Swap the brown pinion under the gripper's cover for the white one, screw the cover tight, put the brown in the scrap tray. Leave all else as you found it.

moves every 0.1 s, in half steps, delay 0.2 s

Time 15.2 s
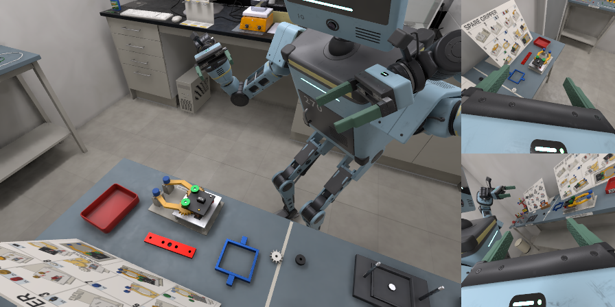C544 R488597459528506404411540477110e514658522 L549571352414551492501516599110e667554327

hold
R500502500 L500498500
Re506498499 L500492500e502490504
Re511494498 L502484501e504480505
R500502500e517490497 L502476501e506472506
Re522488495 L500472500e504466508
Re527484496 L500468500499500502500e504460508
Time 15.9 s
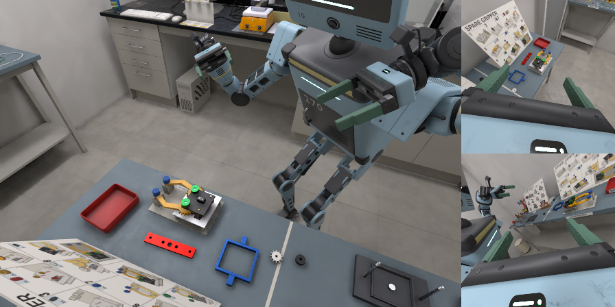C544 R488597459528506404411540477110e515657522 L549569352414551492501516599110e667552328

Re529480495 L502464501e506456509
Re531478496 L502462501e506452509
Re532476495 L500460500e505448511
Re532472495 L500458500e507444512
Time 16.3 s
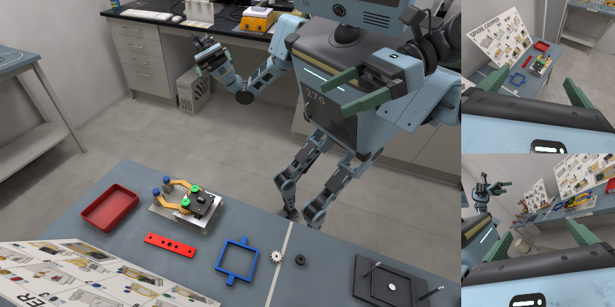C544 R488597459528506404411540477110e522653520 L550560352414550492501517599110e669541330

Re532470495 L500460500e507444512
Re529470495 L500462500e507446512
Re527472496 L500466500e505450511
R500500500e522474495 L501472498e505456511
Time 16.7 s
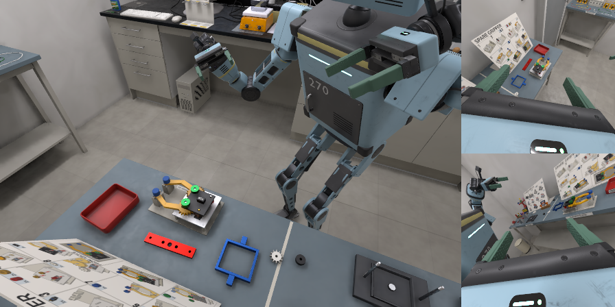C544 R488597459528506404411540477110e529647519 L550551352414550492501517599110e670529333

Re517478497 L499478497e503462509
R500498500e513482499 L498484499e500470507
Re507488500 L498494499501500498500e498480503
L498500499
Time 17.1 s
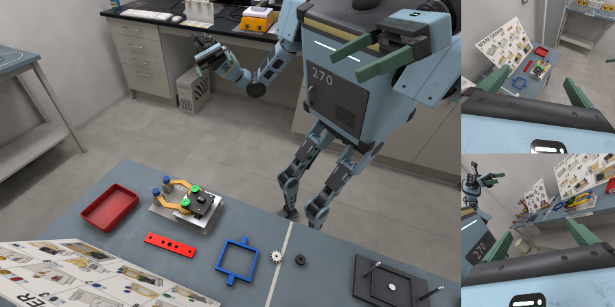C544 R488597458528506404411540477110e533642518 L550546352414550492501517599110e671520334

hold
hold
hold
hold
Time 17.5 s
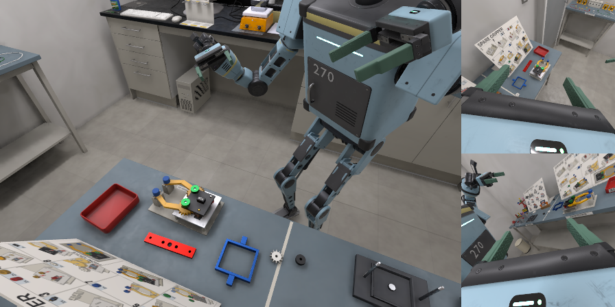C544 R488597458528506404412541477110e534641518 L549546352414551492501516599110e671519335

hold
B503497503
B507493510
B512488517
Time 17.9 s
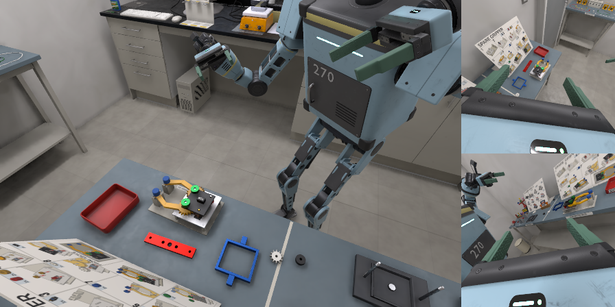C544 R488597458528506404411540477110e533641518 L550545352414551492500516599110e670519335

B518483523
L494500501 B523479529
B527475534
R497500501 B531472539
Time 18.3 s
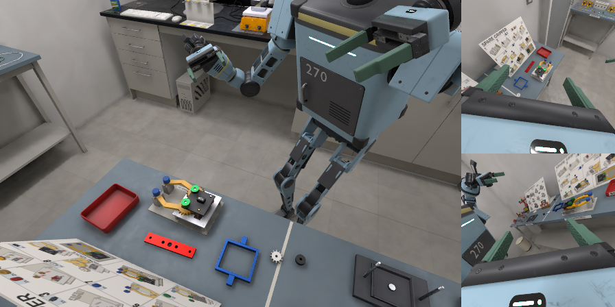C544 R478597452534506406413540471110e519641515 L547545350415551486494516598110e668519341

B534469543
B536468546
B537467548
B538465549
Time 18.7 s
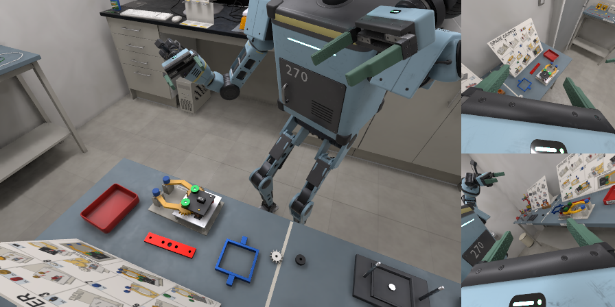C544 R459597439546506412418540460110e492641506 L540545346417551476481516597110e663519353

B539465549
B538466548
B537467547
B534469544
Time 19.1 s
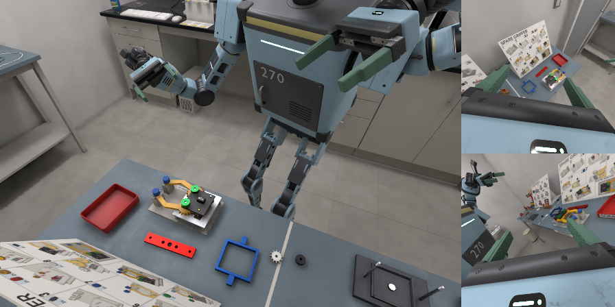C544 R442597423557506418424540449110e469641496 L535545341421551465469516594110e657519363

B531472540
B528474536
B524478531
B519482525
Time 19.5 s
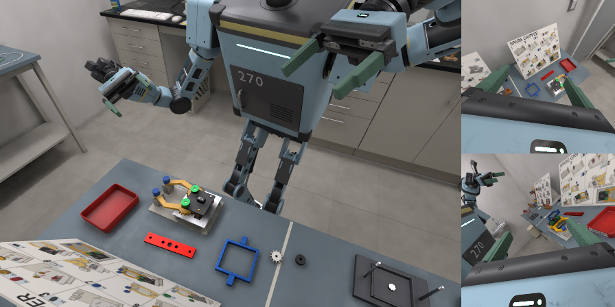C544 R428597404568506427431540440110e445641480 L530545336427551455457516589110e648519373

B515486519
B509491512
B504496506
hold
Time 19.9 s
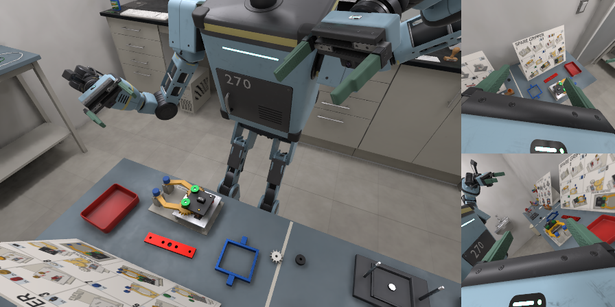C544 R421597393573506432436540435110e431641469 L528546332430551450451516585110e642519379

hold
hold
hold
hold
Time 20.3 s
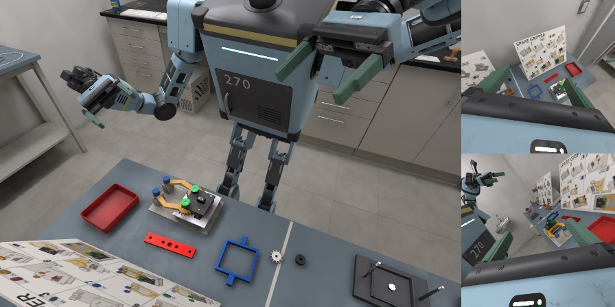C544 R421597393573506432436540435110e429641467 L529545332430551449450516585110e641519380

L502500497
L511496490499498502500
L521494478499496502500
L533492464498494503500
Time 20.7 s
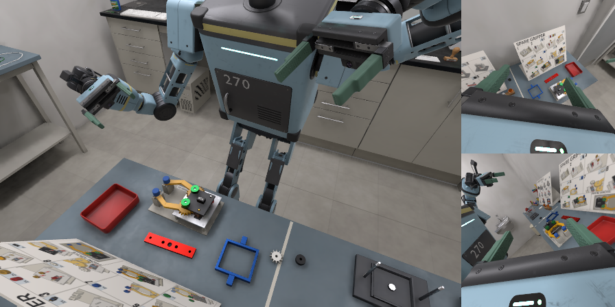C544 R421597393573506432436540435110e429641467 L529545331430550449450516585110e642520379

L543494452498492503500
L553498444498492503500e529552493
L561506440499494502500e531564489
L562518435500494500500
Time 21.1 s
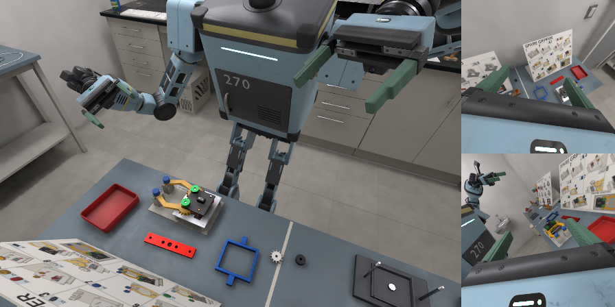C544 R421597393573506432436540435110e429641467 L538544322432548445445516582110e648530378

L558532433503496499500
L552546436504498498500
L538556441505504496500
L522568448506508494500e494592458
